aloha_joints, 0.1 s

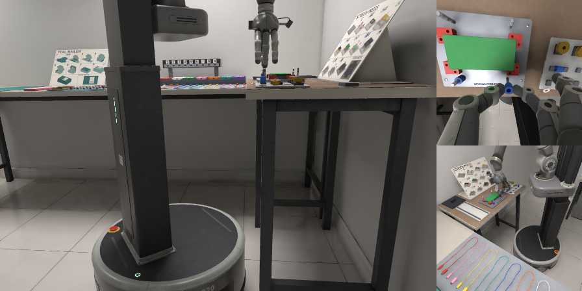R joints -10 22 -23 136 1 30 100, 400 -91 930, -6 -7 -100, -60 -79 9, 12, tips 0 -20 176, 30 94 177, 0 15 178, -30 94 176. Torso joints 816. Base. Camera -380 -998 909, 51 82 -26, 85 -53 -2
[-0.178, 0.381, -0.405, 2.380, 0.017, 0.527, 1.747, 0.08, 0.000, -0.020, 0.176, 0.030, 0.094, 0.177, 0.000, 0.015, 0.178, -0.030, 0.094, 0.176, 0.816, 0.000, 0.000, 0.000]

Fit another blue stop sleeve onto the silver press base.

[-0.165, 0.394, -0.394, 2.380, 0.034, 0.512, 1.741, 0.00, 0.000, -0.012, 0.173, 0.030, 0.094, 0.177, 0.000, 0.004, 0.174, -0.030, 0.094, 0.176, 0.816, 0.000, 0.000, 0.001]
